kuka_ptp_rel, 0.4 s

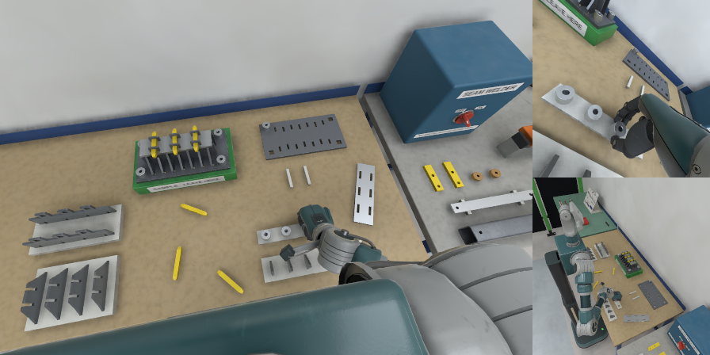R joints -25 47 -37 126 -17 -57 65, 274 -160 29, -1 -1 -100, 100 0 -1, 23, tips 15 26 124, 24 63 126, 7 65 125, -10 40 66, -21 40 59. Torso joints 892. Base. Head -10 64. Camera 111 -15 742, 43 -7 -90, -17 -98 0

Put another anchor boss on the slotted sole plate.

GRIP(5.1)
SET_thumb({thumb_x 0.9, thumb_y 15.3, thumb_z -3.6})
SET_index({index_x -0.7, index_y -4.3, index_z -1.8})
SET_middle({middle_x -1.0, middle_y -7.0, middle_z -2.5})
SET_ring({ring_x 0.1, ring_y 0.1, ring_z -4.1})
SET_little({little_x -0.3, little_y 0.0, little_z -3.1})
